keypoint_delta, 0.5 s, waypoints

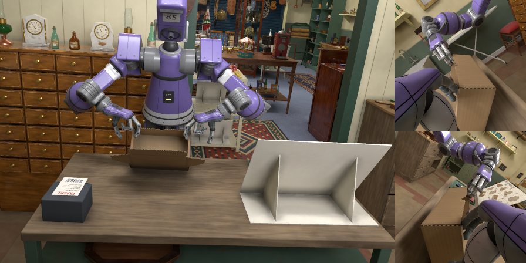R -237 497 1311, 21 98 0, 98 -21 -1, 45, tips 15 17 124, 24 77 125, 7 77 125, -10 40 66. L 39 495 1320, -21 98 -1, 98 21 7, 78, tips 15 -2 125, 24 -95 125, 6 -93 126, -10 -40 66. Base. Camera 630, 2 33 94, 100 -7 0

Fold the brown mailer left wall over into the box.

R494512511505500499496502499t500500500i500499501m500500500r500500500 L501517513496500499505502500t500500500i500503500m500500500r500499499 B500500500
